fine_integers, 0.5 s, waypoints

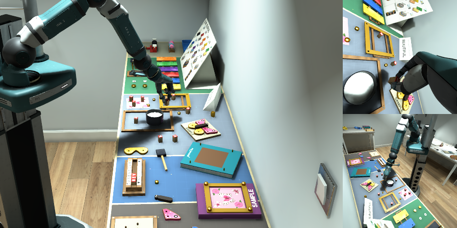R 341 530 118, 22 -5 -98, 20 98 0, 6, tips 15 31 124, 16 59 125, 7 44 72. Base. Camera 1319 -933 1017, -48 73 -48, 83 55 1
34059,53019,11789,2969,29045,-370,596,1525,3076,12409,1568,5944,12530,658,4399,7203,0,0,0

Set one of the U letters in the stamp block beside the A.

45760,36102,11786,7760,28077,-936,288,1544,3270,12445,1648,5713,12572,653,4389,7181,-17,0,3
